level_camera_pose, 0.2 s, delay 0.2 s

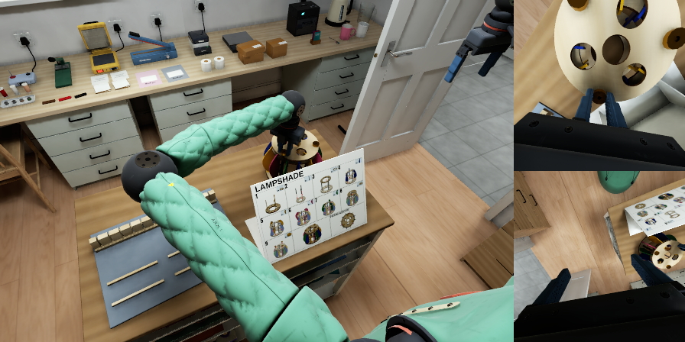R 602 435 745, 0 100 0, -95 0 -31, 110. L 127 780 769, 0 100 0, 85 0 -53, 23. Base. Camera 970, 2 76 65, 100 -3 0
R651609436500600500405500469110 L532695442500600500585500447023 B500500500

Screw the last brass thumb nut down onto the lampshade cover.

L532695442500600500584500446033
